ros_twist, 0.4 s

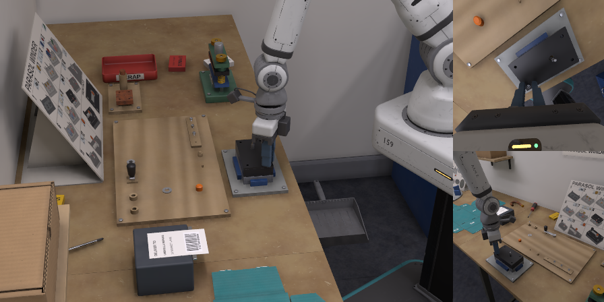R 372 -219 60, -1 0 -100, -83 -56 0, 14. Base. Camera 1316 889 1020, -50 -67 -54, -80 60 0

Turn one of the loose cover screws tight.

twist: {linear: {x: 0.000, y: 0.000, z: 0.000}, angular: {x: 0.00, y: 0.00, z: 0.31}}
gripper: {position: 0.005}
cmd_vel: {linear: {x: 0.000, y: 0.000}, angular: {z: 0.000}}
